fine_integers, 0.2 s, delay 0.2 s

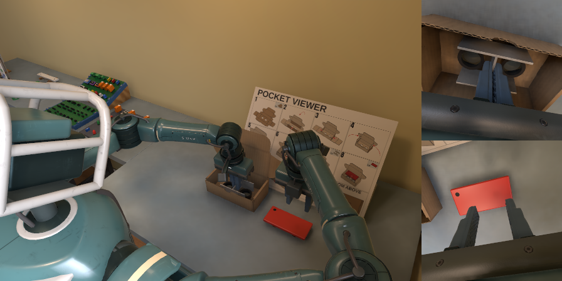R 485 -292 111, 14 0 -99, 1 -100 0, 40. L 517 -79 36, 14 0 -99, -3 100 -1, 2. Base. Camera -78 -476 744, 62 51 -60, 59 -80 -7
48489,-29209,11132,31317,175,2140,3956,51675,-7876,3647,-451,30009,-58,197,0,0,0

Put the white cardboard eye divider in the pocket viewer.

48433,-28796,10736,31177,-2559,1970,7956,51683,-7876,3843,-451,30013,-65,4197,1,0,0
